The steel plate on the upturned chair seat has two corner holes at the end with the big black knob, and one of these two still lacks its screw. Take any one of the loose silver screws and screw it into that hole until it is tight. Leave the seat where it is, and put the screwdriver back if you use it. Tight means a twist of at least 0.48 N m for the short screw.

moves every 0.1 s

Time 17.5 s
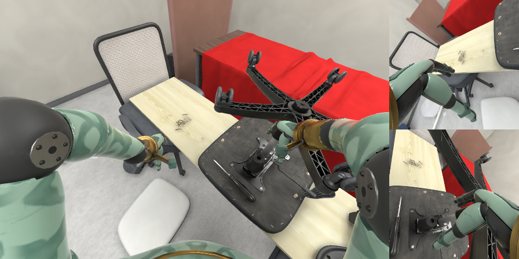C551 R559598313500600500503500600081t513490603i518589604m503590605e535523253 L473619317500600500497500400081t513510603i520411604m505411605e464528266

R500500499 L500500499
hold
Li501500500
Lm501500500
Li502500500m502500500
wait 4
Lt500499500i499500500m499501500
Lt502487501i498505501m498514500
Lt503479502i498506501m498516500
Lt504464501i499506501
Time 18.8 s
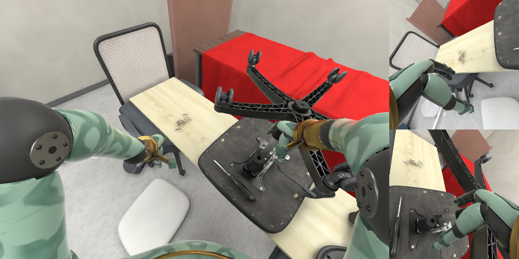C551 R559598313500600500503500600081t513490603i518589604m503590605e535523253 L473619317500600500497500400064t515496605i518416605m504423605e464528266

Lt504466498i500507501
Lt504470496i500507500
Lt503476494i500507500
Li500506499
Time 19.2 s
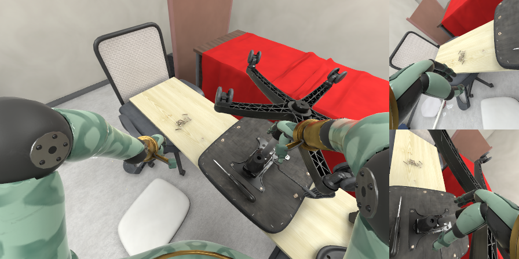C551 R559598313500600500503500600081t513490603i518589604m503590605e535523253 L473619317500600500497500400026t519464602i518424606m503426605e464528266

hold
hold
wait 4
L499500498
hold
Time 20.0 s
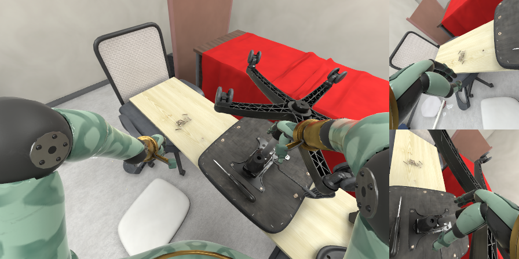C551 R559598313500600500503500600081t513490603i518589604m503590605e535523253 L473619317500600500497500400016t520455600i518427605m503426605e464528266

hold
hold
R501491496496500500500
R503481494492500501500
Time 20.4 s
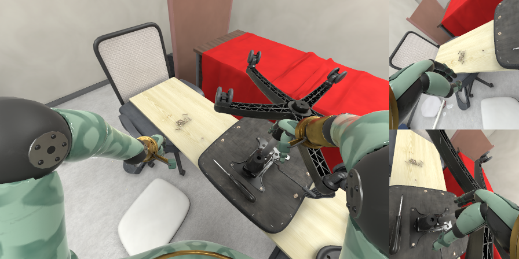C551 R559596313500600498502502600081t513490603i518589604m503590605e534524253 L473619317500600500497500400016t520455600i518427605m503426605e464528266

R504468495491500501500e496501499
R505457498491500500500e502498497
R505451502496501500500e502499499
R503450507502501500500
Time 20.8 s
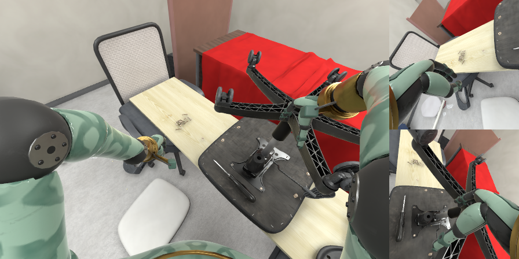C551 R561578312499599487503513599081t513490603i518589604m503590605e533524251 L473619317500600500497500400016t520455600i518427605m503426605e464528266

R499450509505500500500
R496450508507499500500
R493450506509500500500
R490450503509500500500
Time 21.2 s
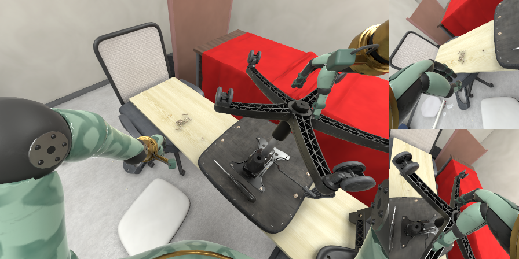C551 R560556316500600496504504600081t513490603i518589604m503590605e534522249 L473619317500600500497500400016t520455600i518427605m503426605e464528266

R486450499509499500500
R483451495509499500500
R480453491508500500500
R477457488507499500500
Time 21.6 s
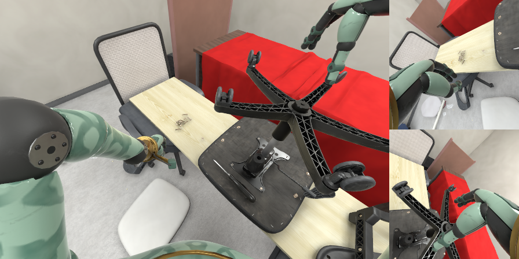C551 R552532314501600509504491600081t513490603i518589604m503590605e535521246 L473619317500600500497500400016t520455600i518427605m503426605e464528266

R478465487505499500500
R481474488503499501500
R486484491502499501500
R491490494
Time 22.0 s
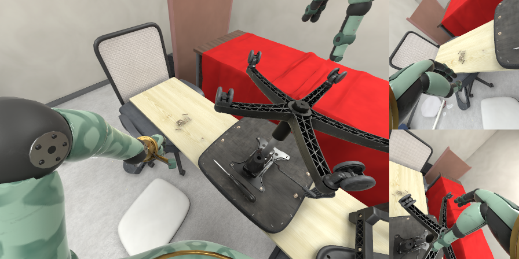C551 R545522310501599514503486599081t513490603i518589604m503590605e536521245 L473619317500600500497500400016t520455600i518427605m503426605e464528266

R495495496
hold
hold
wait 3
R500500498e497502504
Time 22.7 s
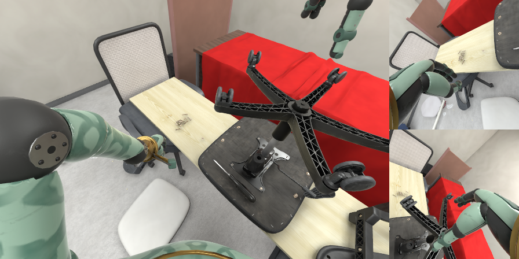C551 R544521310500599514503486599081t513490603i518589604m503590605e536521245 L473619317500600500497500400016t520455600i518427605m503426605e464528266

Re497502504
hold
hold
L502499499500501499500
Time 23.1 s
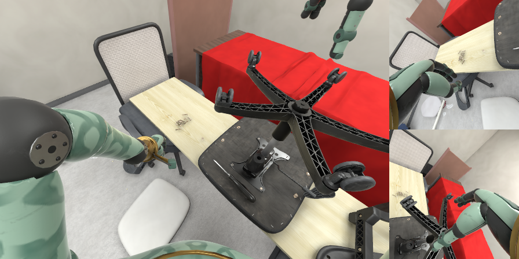C551 R544521310501599514503486599081t513490603i518589604m503590605e535521246 L473619317500600500497500400016t520455600i518427605m503426605e464528266

L510497501499506497500
L523492505498514494500
L534483509499523492500
L536472513501530491500
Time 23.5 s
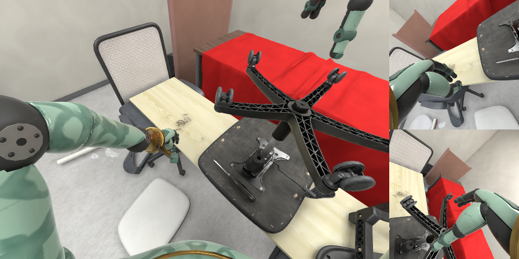C551 R544521310500599514503486599081t513490603i518589604m503590605e535521246 L485613320509600497471499404015t519455600i518427605m503426605e458529268

L527462518505532493500
L509454523510530496500e455511506
L489452527514524500500e452515504
L469456529515516505500e458517502
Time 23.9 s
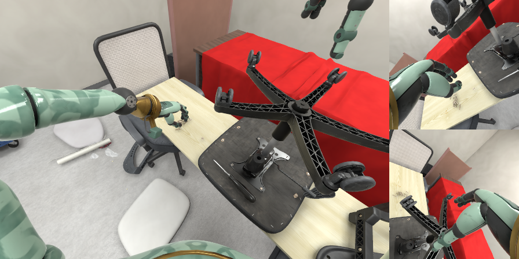C551 R544521309500599514503486599081t513490603i518589604m503590605e535521245 L486593332511599508435513425015t519455600i518427605m503426605e440532269

L459463527513508507500e466517500
L461474521510503506500e475514500
L473485512507500505500e486509500
L488493504
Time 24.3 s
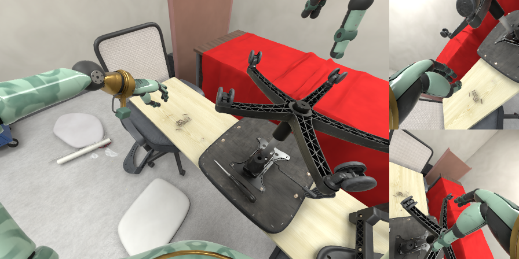C551 R544521309501599514503486599081t513490603i518589604m503590605e536521245 L471583340504598520431517430015t519455600i518427605m503426605e429537268

hold
hold
hold
hold
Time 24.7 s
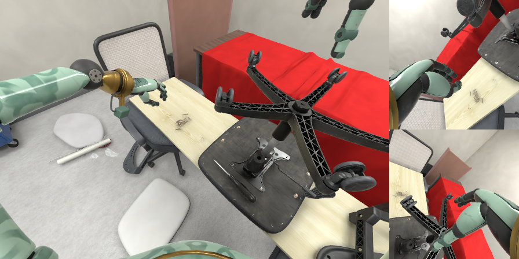C551 R544521309500599514503486599081t513490603i518589604m503590605e536521246 L471583340503598520431517430015t519455600i518427605m503426605e428537267

hold
hold
L502500498
hold
hold
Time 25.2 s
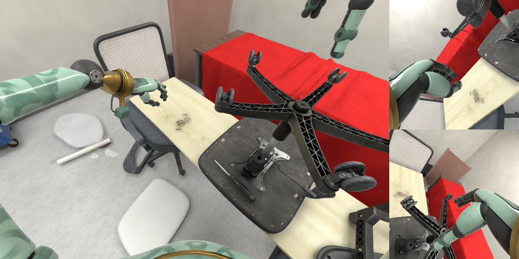C551 R544521309501599514503486599081t513490603i518589604m503590605e536521246 L471583340503598520431517430015t519455600i518427605m503426605e428537267

hold
R501502498 L501501499
R501505498e499505502 L501504499e501506503
R501508498e501509503 L501508498e501510502
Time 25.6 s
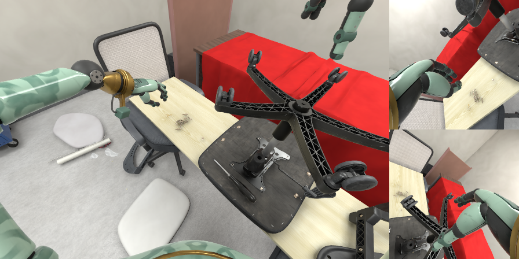C551 R544521309500599514503486599081t513490603i518589604m503590605e535521245 L471584340503598520431517430015t519455600i518427605m503426605e428537268

R501512498e502513503 L501512498e501514502
R502516499e501517502 L501515498e501518502
R502520499e500519502 L501519498e501520503
R501523498e497520500 L501522499e501522503
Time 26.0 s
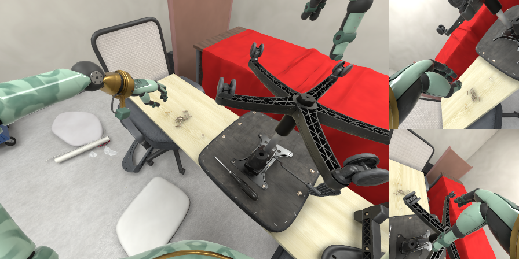C551 R544522309501599514503486599081t513490603i518589604m503590605e535520245 L471584340503598520431517430015t519455600i518427605m503426605e428536268

R500524498e495521499 L501524499e501522503
R501523498e497521501 L501522498e501522503
R502521498e501521502 L501519498e501521502
R502521499e500521503 L501520498e501522502
